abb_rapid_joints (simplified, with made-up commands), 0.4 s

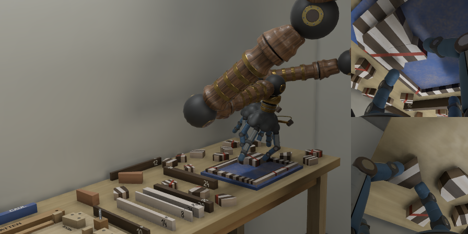R joints 42 64 -94 83 64 -83 -41, 730 -219 32, 0 0 -100, 8 100 0, 33, tips 0 -26 179, 145 0 158, 0 27 179, -143 0 160. L joints 32 52 -103 118 37 -105 104, 512 13 63, 23 13 -96, -92 -30 -26, 64, tips 0 43 179, 134 0 167, 0 -40 179, -133 0 168. Torso joints 431. Base. Camera -682 1307 590, 78 -59 -21, -61 -79 -4
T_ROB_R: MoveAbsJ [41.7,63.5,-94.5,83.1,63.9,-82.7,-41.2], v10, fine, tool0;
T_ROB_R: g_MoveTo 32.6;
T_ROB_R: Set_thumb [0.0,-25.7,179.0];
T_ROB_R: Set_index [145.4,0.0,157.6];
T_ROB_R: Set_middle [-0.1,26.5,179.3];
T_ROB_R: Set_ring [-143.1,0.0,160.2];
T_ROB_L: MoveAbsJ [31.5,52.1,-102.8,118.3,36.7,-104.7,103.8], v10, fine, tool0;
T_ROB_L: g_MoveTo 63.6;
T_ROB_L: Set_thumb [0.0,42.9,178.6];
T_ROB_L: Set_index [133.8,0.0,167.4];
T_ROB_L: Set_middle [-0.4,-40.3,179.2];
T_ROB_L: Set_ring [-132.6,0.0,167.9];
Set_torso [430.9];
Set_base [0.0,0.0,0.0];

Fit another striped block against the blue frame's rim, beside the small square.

T_ROB_R: MoveAbsJ [42.0,64.6,-93.7,85.0,64.7,-84.2,-40.2], v50, fine, tool0;
T_ROB_R: g_MoveTo 14.5;
T_ROB_R: Set_thumb [0.0,-11.7,171.5];
T_ROB_R: Set_index [137.4,0.0,163.6];
T_ROB_R: Set_middle [-0.1,4.2,167.0];
T_ROB_R: Set_ring [-136.9,0.0,165.4];
T_ROB_L: MoveAbsJ [39.5,61.5,-106.5,126.5,46.4,-101.3,105.5], v200, fine, tool0;
T_ROB_L: g_MoveTo 63.2;
T_ROB_L: Set_thumb [0.0,40.9,178.6];
T_ROB_L: Set_index [144.8,0.0,158.4];
T_ROB_L: Set_middle [-0.4,-42.1,179.2];
T_ROB_L: Set_ring [-144.6,0.0,157.9];
Set_base [0.0,0.1,0.0];
